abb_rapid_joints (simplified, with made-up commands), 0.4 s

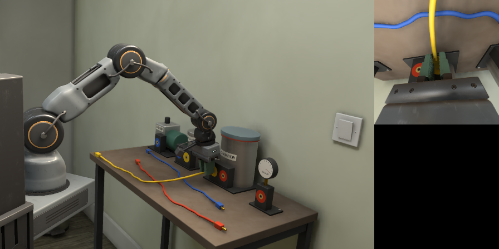R joints 42 44 87 3 39 -11, 478 -367 58, 16 -10 -98, 54 84 0, 15. Torso joints 546. Base. Camera -789 -758 530, 91 35 -23, 37 -93 8
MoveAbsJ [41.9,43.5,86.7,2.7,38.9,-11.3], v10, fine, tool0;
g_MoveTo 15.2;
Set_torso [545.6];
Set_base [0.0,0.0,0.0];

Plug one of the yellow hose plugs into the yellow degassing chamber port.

MoveAbsJ [41.6,45.8,82.9,2.6,39.3,-10.9], v40, fine, tool0;
g_MoveTo 0.0;
